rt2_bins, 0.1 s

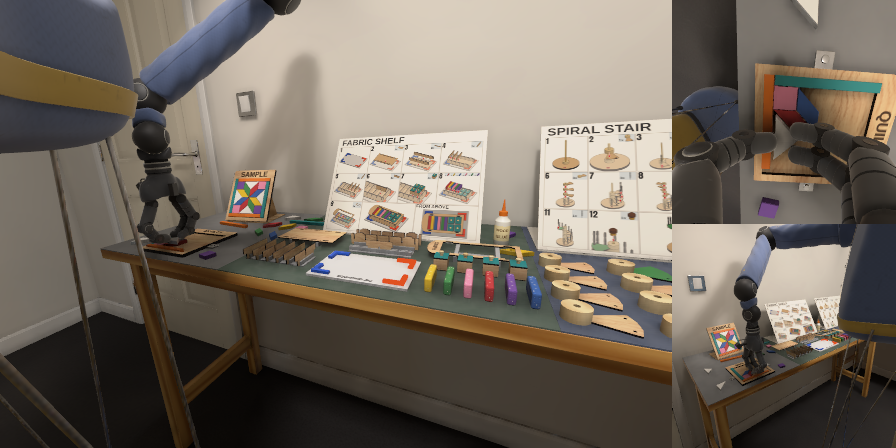R 531 43 27, 1 0 -100, 92 -40 1, 13, tips 0 -20 159, 15 16 160, -15 16 160. Camera -227 -426 254, 96 4 -26, 2 -100 -5

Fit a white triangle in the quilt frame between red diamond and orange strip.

0 128 128 128 128 128 128 255 128 128 128 128 128 128 128 128 128
